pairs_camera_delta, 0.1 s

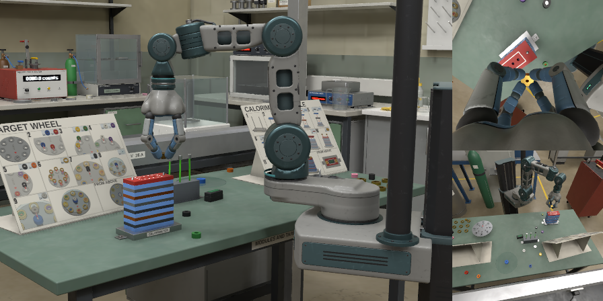R -156 5 1629, -1 99 16, 76 11 -64, 18, tips 0 -19 154, 18 0 154, 0 17 154, -18 0 154. Base. Camera 1342, 1 -99 -16

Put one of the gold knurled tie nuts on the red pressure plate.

position x=-1 y=+1 z=+5 rotation rx=+0.0 ry=+0.2 rz=+0.0 grip=-15 thumb thumb_x=+0 thumb_y=+14 thumb_z=-7 index index_x=-24 index_y=+0 index_z=-15 middle middle_x=+0 middle_y=-23 middle_z=-13 ring ring_x=+24 ring_y=+0 ring_z=-15 | base forward=+0 left=+0 turn_left=+0.0
